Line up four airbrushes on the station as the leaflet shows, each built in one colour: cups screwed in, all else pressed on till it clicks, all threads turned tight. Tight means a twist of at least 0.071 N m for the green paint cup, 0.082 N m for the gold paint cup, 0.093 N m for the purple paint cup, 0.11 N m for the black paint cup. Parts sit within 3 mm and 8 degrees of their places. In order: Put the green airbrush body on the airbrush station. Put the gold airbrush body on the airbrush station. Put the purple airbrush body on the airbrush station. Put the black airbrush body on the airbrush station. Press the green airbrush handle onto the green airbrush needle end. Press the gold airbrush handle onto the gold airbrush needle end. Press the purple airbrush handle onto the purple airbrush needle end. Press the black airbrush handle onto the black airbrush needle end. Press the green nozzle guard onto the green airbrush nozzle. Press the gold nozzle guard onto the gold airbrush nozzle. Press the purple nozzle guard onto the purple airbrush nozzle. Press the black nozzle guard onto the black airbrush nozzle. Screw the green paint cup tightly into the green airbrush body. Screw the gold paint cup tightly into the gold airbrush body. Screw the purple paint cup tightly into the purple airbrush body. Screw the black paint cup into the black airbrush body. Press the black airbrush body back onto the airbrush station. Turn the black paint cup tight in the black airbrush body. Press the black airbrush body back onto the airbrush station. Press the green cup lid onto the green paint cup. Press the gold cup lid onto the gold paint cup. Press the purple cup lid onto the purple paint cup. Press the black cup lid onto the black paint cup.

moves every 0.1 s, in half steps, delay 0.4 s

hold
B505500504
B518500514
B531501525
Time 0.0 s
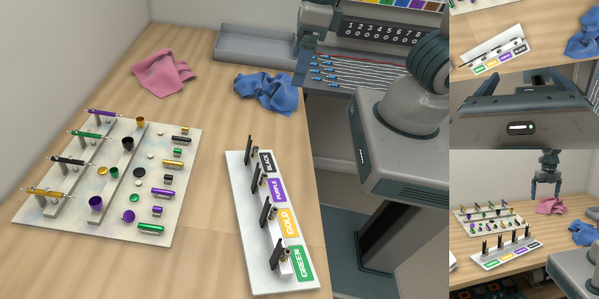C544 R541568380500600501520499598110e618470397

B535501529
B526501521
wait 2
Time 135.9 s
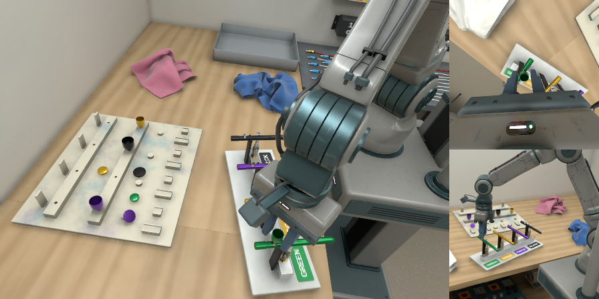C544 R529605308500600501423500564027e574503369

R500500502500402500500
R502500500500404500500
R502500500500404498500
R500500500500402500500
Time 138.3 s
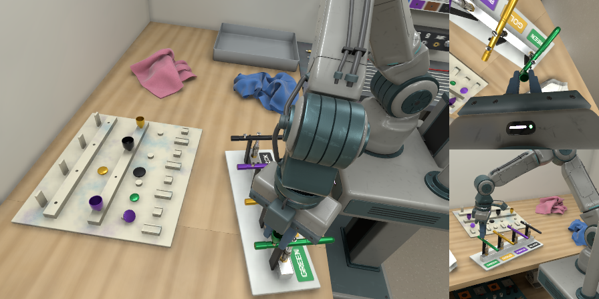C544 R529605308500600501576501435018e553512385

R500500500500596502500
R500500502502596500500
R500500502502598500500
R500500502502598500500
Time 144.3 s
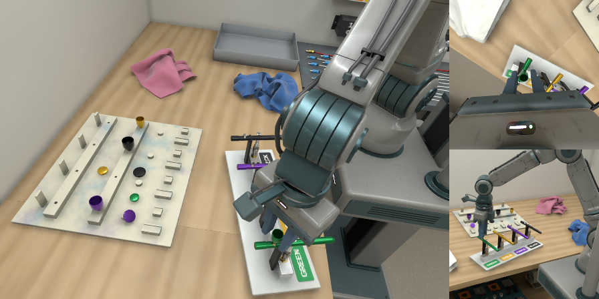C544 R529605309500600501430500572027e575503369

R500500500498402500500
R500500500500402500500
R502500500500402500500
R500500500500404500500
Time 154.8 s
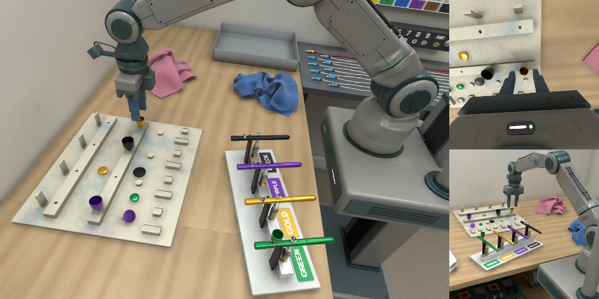C544 R454619399500600500513500599037e536529396

R500504500
hold
hold
R500498500500500500463
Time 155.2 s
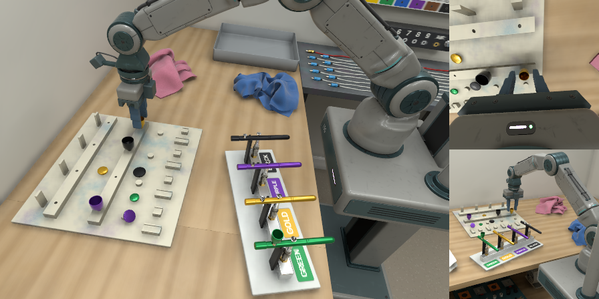C544 R454625399500600500513500599037e535531395

hold
R500500500
hold
hold
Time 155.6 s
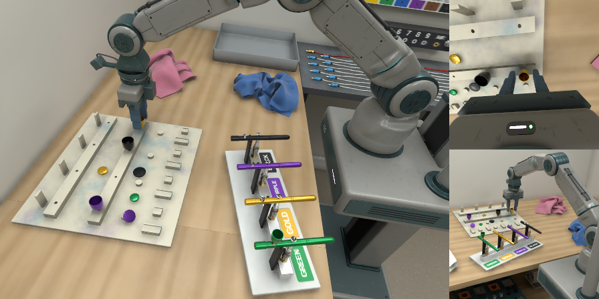C544 R454625399500600500513500599037e535531395

hold
R500494500
R502486500500498500500
R505474497500492500500
R512466490500484500500
R524464478500462500500
R538466464500440500500
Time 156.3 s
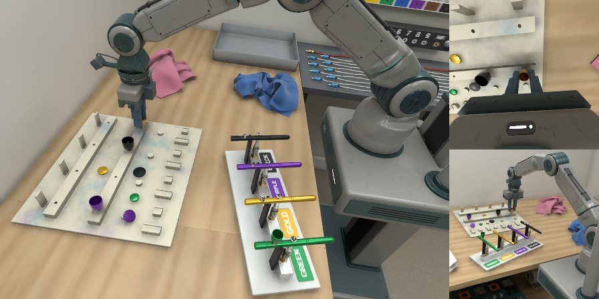C544 R454625398500600500513500599021e535531395

R552474454500420498500
R559480447500408498500
R562484443500402500500
R564482442500402500500
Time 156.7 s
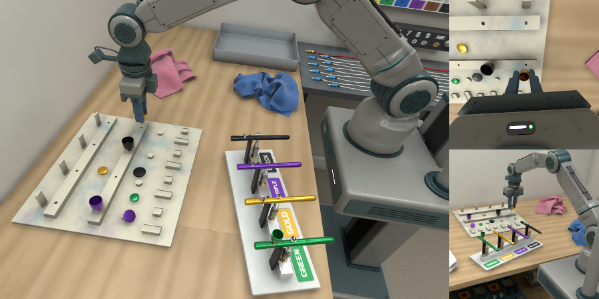C544 R456620397500600500504500600021e538526396

R564482442502402500500
R562484443502400500500
R562484443500400498500
R564484444500400498500e535472498
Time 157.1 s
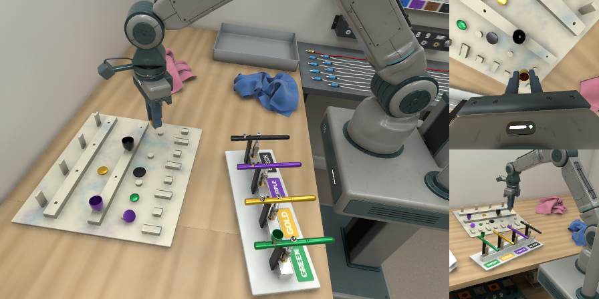C544 R466614387500600500448500585021e546517396

R562482443500402498500
R562482441500402500500
R562484443500400500500
R564484442500400498500
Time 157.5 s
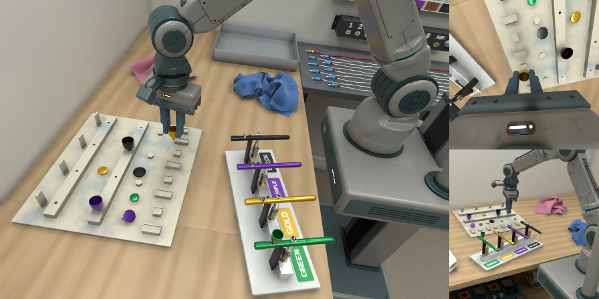C544 R481611373500600501402500521021e554510396

R564482442500402498500
R562484443500402498500
R562484443498400500500
R562484441498400498500
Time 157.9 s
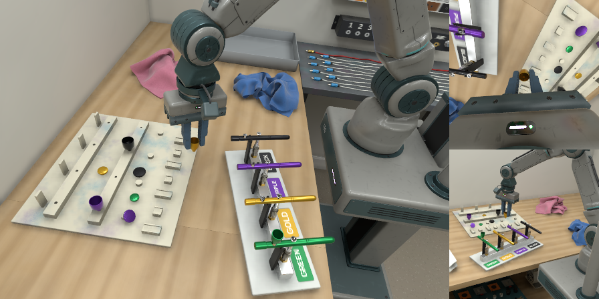C544 R492608363500600501408500460021e561504396

R564484442500402498500
R562484443500402500500
R562484445500404500500
R557484451500412498500
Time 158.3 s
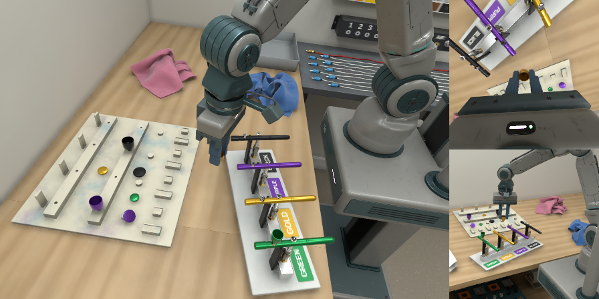C544 R506604349500600501466501406021e566502396

R543488459500430498500
R529492472498452498500
R516496486498476500500
hold
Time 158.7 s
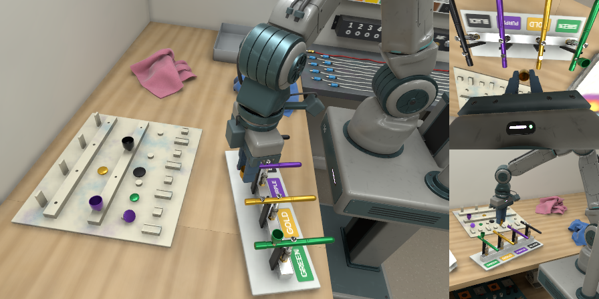C544 R519600337500600502535502406021e568500396

hold
R498500500500500500500
R500500500
R502504500
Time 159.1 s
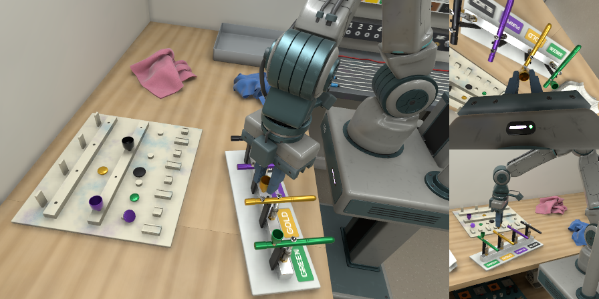C544 R526599331500600501567501426021e568500396

R502506500
R500510500
R500514500
R500516500
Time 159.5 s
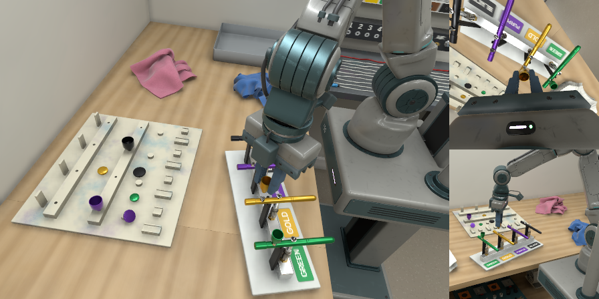C544 R526598330500600501567501426021e568500396

R500514500
R500510500
R500508500500506500500
R500504502500538500500
